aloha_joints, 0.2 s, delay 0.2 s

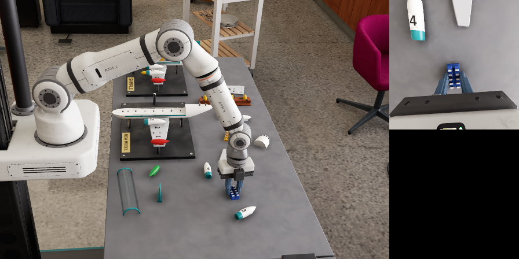R joints 10 57 94 0 29 73, 620 -101 17, 0 0 -100, 99 11 0, 27. Torso joints 592. Base. Camera 288 -1293 1073, 13 82 -55, 99 -12 5
[0.179, 1.001, 1.639, 0.001, 0.500, 1.282, 0.24, 0.592, 0.000, 0.000, 0.000]

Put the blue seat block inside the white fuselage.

[0.158, 0.875, 1.704, 0.000, 0.560, 1.264, 0.01, 0.592, 0.000, 0.000, 0.000]
